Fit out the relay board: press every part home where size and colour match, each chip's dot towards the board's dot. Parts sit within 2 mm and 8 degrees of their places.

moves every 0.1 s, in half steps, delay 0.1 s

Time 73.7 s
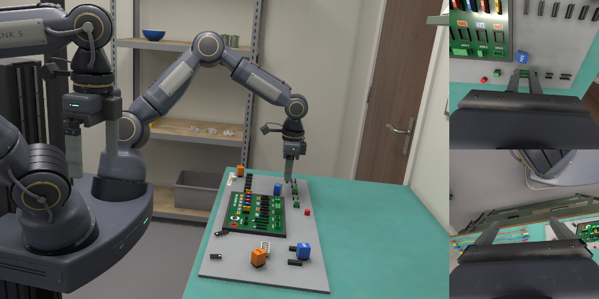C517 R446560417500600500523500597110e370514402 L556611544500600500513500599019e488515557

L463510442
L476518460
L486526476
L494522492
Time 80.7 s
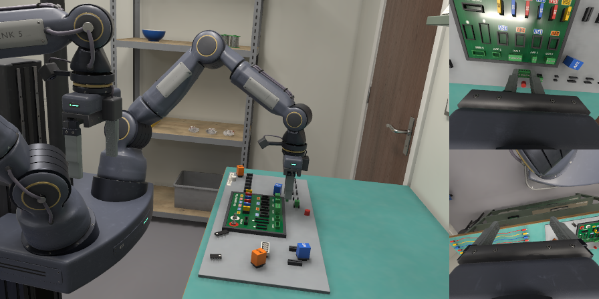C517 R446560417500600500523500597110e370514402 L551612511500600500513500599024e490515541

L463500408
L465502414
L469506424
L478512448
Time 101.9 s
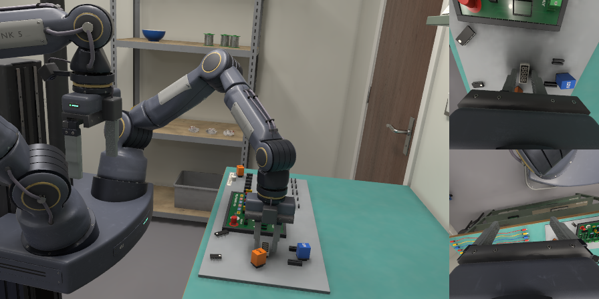C517 R446560417500600500523500597110e370514402 L532623459500600500599500487030e499527520

L498500502
L498500502500502500470
hold
hold
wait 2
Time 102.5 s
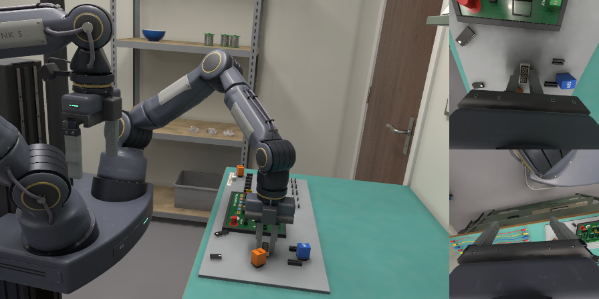C517 R446560417500600500523500597110e370514402 L532623459500600500599500487018e499527520

hold
L500494502
L498478504
L496462510
L490458532
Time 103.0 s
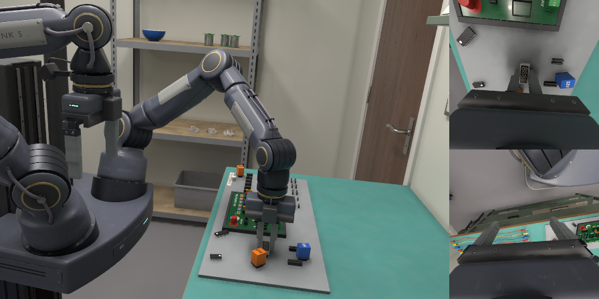C517 R446560417500600500523500597110e370514402 L532620460500600500599500487018e498525521

L485464556
L481478576
L477492586
L475498594
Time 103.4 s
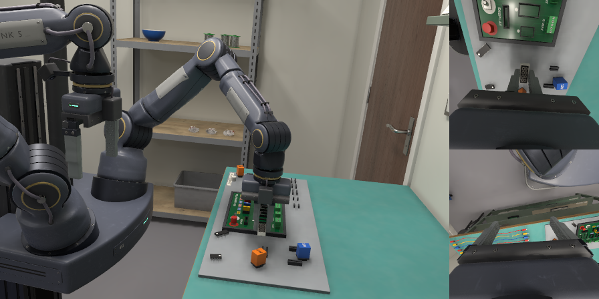C517 R446560417500600500523500597110e370514402 L529614469500600500599500487018e494519530

L475500592
L477502586
L481506570
L488510542
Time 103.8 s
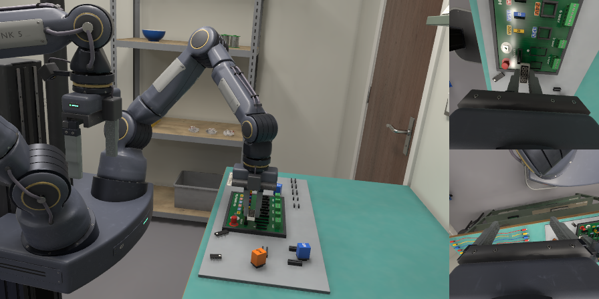C517 R446560417500600500523500597110e370514402 L524615490500600500599500487018e487512545

L494514518
hold
hold
hold
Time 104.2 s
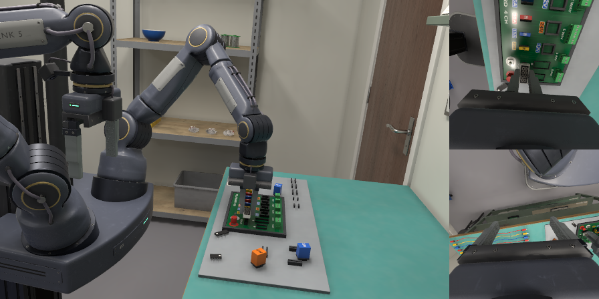C517 R446560417500600500523500597110e370514402 L523617493500600500599500487018e487512546

L498506502e506506506
L498512502
L498518502
L498520500
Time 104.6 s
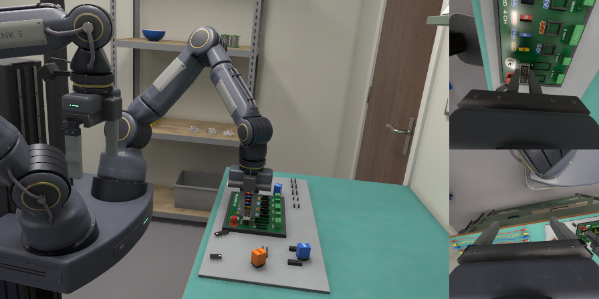C517 R446560417500600500523500597110e370514402 L523619493500600500599500487018e489514546

L500528502
L500538502
L500534504
L500528504
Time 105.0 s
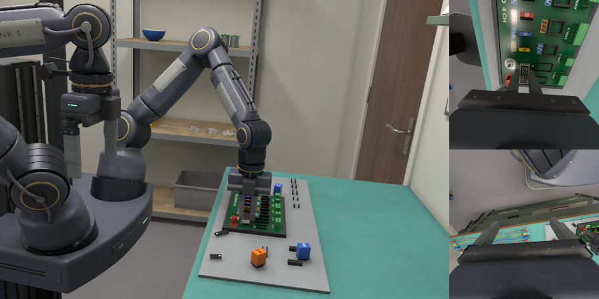C517 R445560417500600500523500597110e370513402 L522621493501600500599499487018e490514545

L500516504
L500502504
L500498504
hold
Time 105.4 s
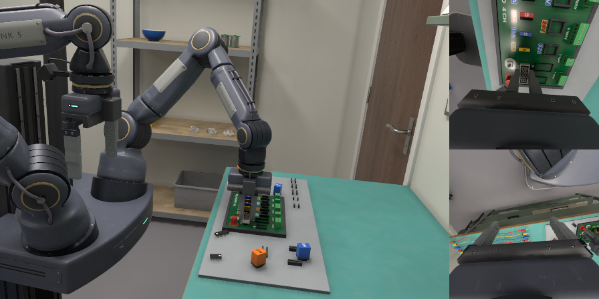C517 R446560417500600500523500597110e370514402 L522621493500600500599500487018e489514546

hold
hold
L500498502500500500510
L500498502500500500509
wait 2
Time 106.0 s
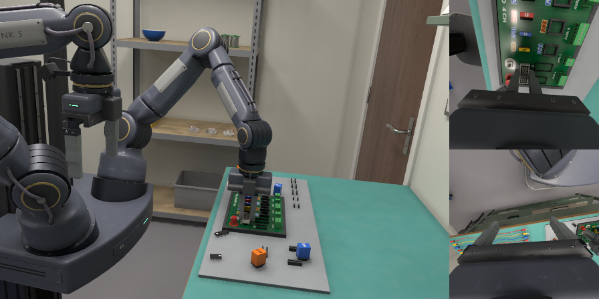C517 R446560417500600500523500597110e370514402 L523621493500600500599500487024e489514546

L498496502
L498484504
L496470512
L496466536498506500500
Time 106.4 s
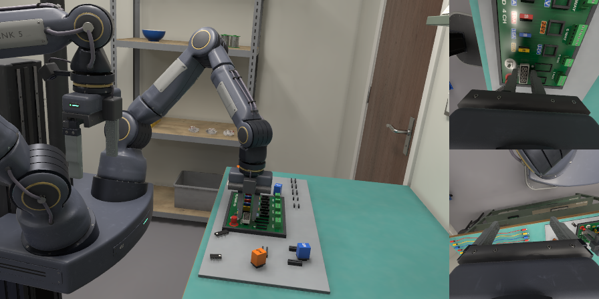C517 R446560417500600500523500597110e370514402 L523619494500600500599500487027e489514546

L495474562500512500500
L495486588500516500500
L493496600500518500500
L491500608500520500500
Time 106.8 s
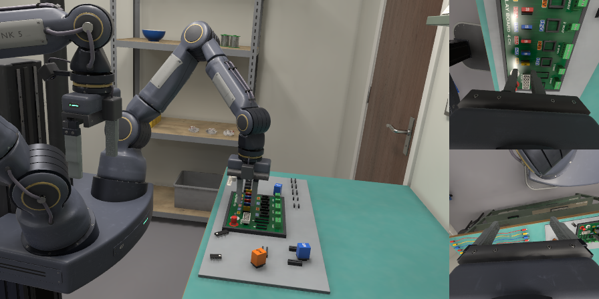C517 R446560417500600500523500597110e370514402 L522614508500600500598500478027e479509558

L491500610500522500500
L491500610500520500500
L491500608500520500500
L493498608502520500500
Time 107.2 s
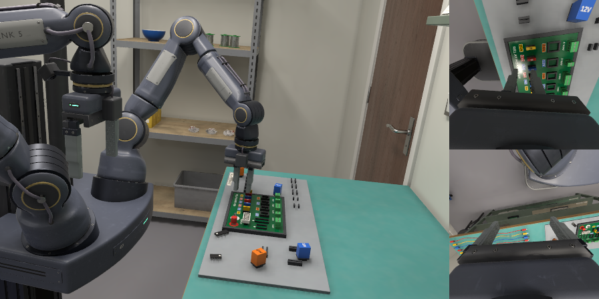C517 R446560417500600500523500597110e370514402 L520614527500600499594500466027e472507566

L493498606502520500500
L491500606500520500500
L491500608500520500500
L493504606500522500500
